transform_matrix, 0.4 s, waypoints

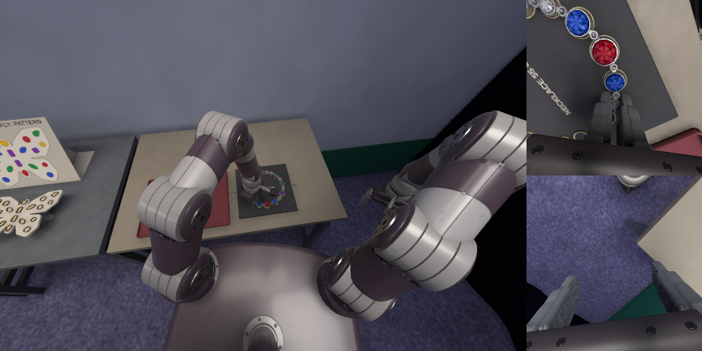R 326 -391 137, 0 1 -100, 43 91 0, 94. L 380 74 29, -1 0 -100, -88 47 1, 13. Base. Camera 12 4 791, 55 4 -83, 7 -100 0
right matrix: -0.905 0.425 -0.002 0.326 0.425 0.905 0.005 -0.391 0.004 0.004 -1.000 0.137; gripper: 0.094
left matrix: -0.474 -0.880 -0.010 0.380 -0.880 0.474 0.001 0.074 0.004 0.010 -1.000 0.029; gripper: 0.013
base: 0.000 0.000 0.000

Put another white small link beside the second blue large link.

right matrix: -0.905 0.425 -0.003 0.326 0.425 0.905 0.005 -0.391 0.004 0.003 -1.000 0.137
left matrix: -0.474 -0.880 -0.010 0.380 -0.880 0.474 0.001 0.074 0.004 0.010 -1.000 0.027; gripper: 0.028
